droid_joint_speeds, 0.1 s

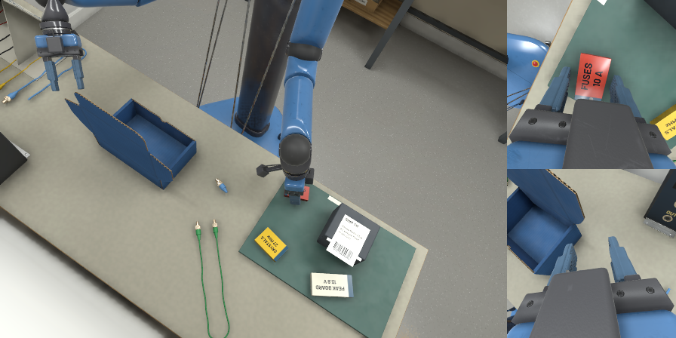R joints 19 3 102 48 -84 -65, 542 -201 970, 49 61 -62, 77 -64 -1, 50. L joints 31 -9 107 -15 -97 86, 307 422 846, -12 23 -97, 88 48 0, 62. Torso joints 757. Base. Camera 758 469 1754, -41 -18 -89, -62 77 13

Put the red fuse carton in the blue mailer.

[0.00, 0.00, 0.00, 0.00, 0.00, 0.00, 0.46, 0.00, 0.00, 0.00, 0.00, 0.00, 0.00, 0.43, 0.000, 0.000, 0.000, 0.00]
